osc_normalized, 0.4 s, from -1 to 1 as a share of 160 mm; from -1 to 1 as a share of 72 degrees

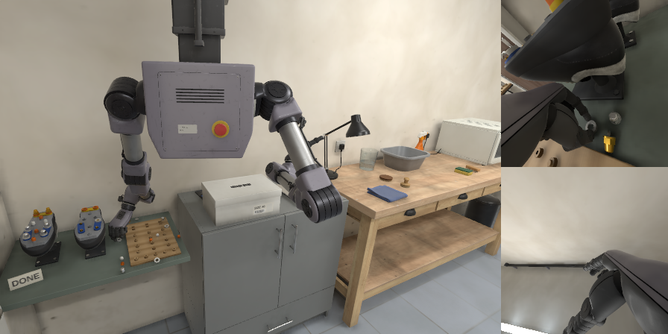R 237 -423 567, 2 -73 68, 82 40 41, 96, tips 15 -12 123, 26 105 124, 5 106 125, -16 106 122, -40 102 103. L 359 417 17, 0 1 -100, 87 -50 -1, 6, tips 15 -32 124, 22 -62 125, 5 -44 74, -11 -40 66, -27 -38 60. Base. Camera -862 -35 813, 93 -12 -34, -12 -99 3

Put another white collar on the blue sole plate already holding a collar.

[0.000, 0.000, 0.000, 0.000, 0.000, 0.000, -1.00, 0.000, 0.000, 0.000, 0.000, 0.000, 0.000, 0.000, 0.000, 0.000, 0.000, 0.000, 0.000, 0.000, 0.000, 0.000, 0.000, 0.000, 0.000, 0.000, 0.000, 0.000, 0.94, 0.001, -0.011, -0.003, -0.009, 0.031, 0.000, 0.000, 0.000, 0.000, 0.000, 0.000, 0.000, 0.000, 0.000, 0.000, 0.000, 0.000, 0.000]
